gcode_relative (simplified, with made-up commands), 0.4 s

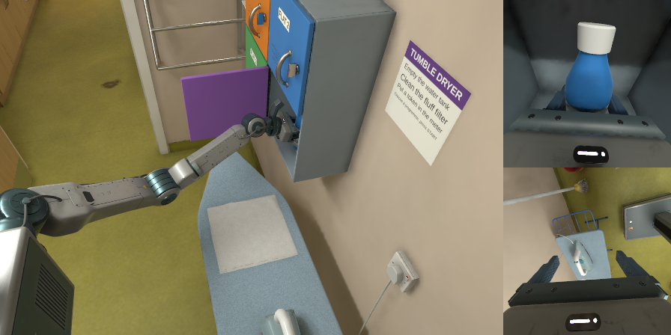R 445 -383 1277, 26 19 -95, -96 19 -22, 110. L 903 532 1216, 97 -1 -25, -1 -100 0, 65. Camera 458 -333 2043, 18 65 -74, 97 -25 1

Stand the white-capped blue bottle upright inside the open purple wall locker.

T1 G91 G1 X0.0 Y-0.1 Z0.0
T2 G91 G1 X0.1 Y-0.1 Z0.0 A0.0 B0.0 C0.0 S84.0
